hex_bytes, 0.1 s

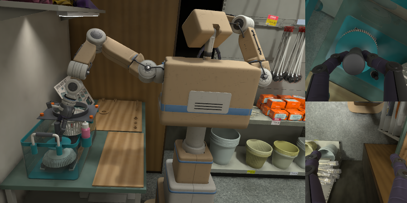R 382 238 1422, 0 100 0, -100 0 -4, 126, tips 0 -74 146, 0 74 147. L -396 534 879, -31 93 -20, -53 0 85, 18, tips 0 16 145, 0 -18 146. Base. Camera 711, 3 37 93, 100 -7 0

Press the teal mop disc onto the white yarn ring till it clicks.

8008008008008008000008008008008008008007FF80A813800800800FA3800800800800800800800800800
